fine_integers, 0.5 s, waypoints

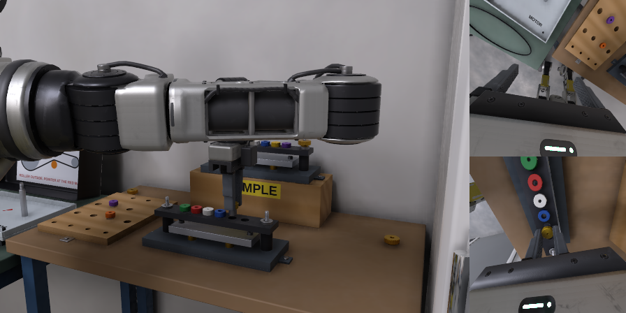R 321 -353 88, 0 0 -100, 94 -34 1, 21. L 367 168 244, 0 0 -100, 0 -100 0, 110. Base. Camera -471 -427 347, 97 9 -21, 9 -100 0
32141,-35300,8751,25646,18037,7,2094,36750,16809,24392,31403,21,8,11000,0,0,0

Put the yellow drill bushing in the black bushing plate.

32133,-35307,7612,25634,18028,34,0,36746,16810,24392,31402,20,8,11000,0,3,3
